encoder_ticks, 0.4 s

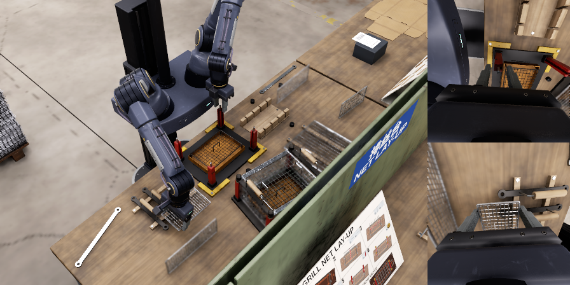R joints 22 45 -1 73 -29 65 -100, 501 -434 60, -17 -9 -98, -98 -4 17, 90. L joints -33 26 11 124 -27 47 -25, 289 21 138, 0 0 -100, 100 1 0, 36. Torso joints 530. Base. Camera 1244 -926 1430, -48 46 -75, 71 70 -4
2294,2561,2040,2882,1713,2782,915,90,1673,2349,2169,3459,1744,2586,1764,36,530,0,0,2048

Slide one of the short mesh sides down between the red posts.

2276,2527,2026,2824,1781,2928,1021,81,1646,2262,2181,3354,1825,2766,1843,30,530,0,0,2048
